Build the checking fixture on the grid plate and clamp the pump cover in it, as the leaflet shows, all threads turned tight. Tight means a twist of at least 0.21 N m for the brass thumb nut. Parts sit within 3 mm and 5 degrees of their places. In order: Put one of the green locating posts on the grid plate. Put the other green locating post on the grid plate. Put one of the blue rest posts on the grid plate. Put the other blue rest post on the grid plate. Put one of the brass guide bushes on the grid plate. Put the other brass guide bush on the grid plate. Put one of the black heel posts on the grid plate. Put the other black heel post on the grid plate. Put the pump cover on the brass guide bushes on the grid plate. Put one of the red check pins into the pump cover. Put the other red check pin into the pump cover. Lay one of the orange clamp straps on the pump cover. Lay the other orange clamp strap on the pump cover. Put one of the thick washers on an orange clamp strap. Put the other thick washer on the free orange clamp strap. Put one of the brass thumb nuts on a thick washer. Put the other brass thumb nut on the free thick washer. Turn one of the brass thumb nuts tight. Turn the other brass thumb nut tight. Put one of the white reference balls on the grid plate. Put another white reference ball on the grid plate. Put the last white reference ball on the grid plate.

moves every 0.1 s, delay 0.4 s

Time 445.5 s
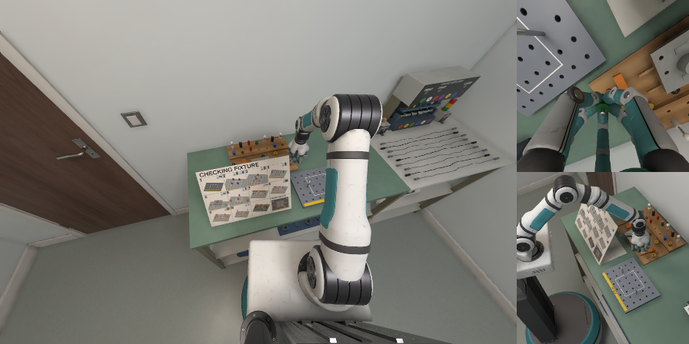C554 R553685406500600506477495597014t500485646i514495645m508512645r491512645l486495645e548556325

R528500454499510499500
R524507457500509500500
R519516464500507500500
R511527478500504500500t500519487i477509483m485479482r515477481
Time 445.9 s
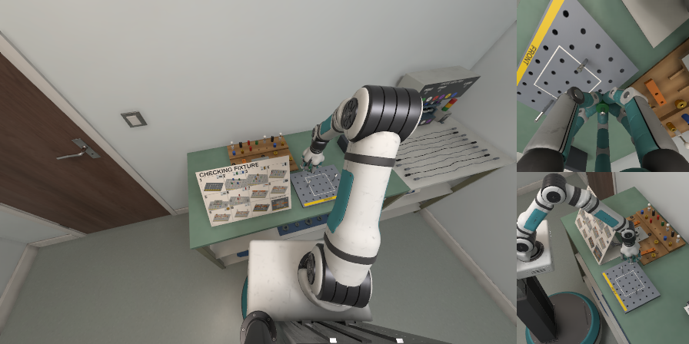C554 R568683388501600505495495600014t500485646i514495645m508512645r491512645l486495645e554547315

R504534491499503500500
R501529497
R501519499500500499500t500520487i476509482m484478481r515476480l526508480
R500508499t500521486i475509481m484477479r516475478l527508479
